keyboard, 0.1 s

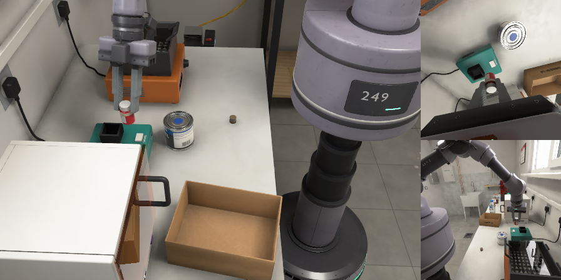R -185 566 703, -9 91 -39, 97 -1 -24, 27. Camera 725, 0 69 72, 100 0 0

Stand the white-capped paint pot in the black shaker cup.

> a4 f1 w1 x27
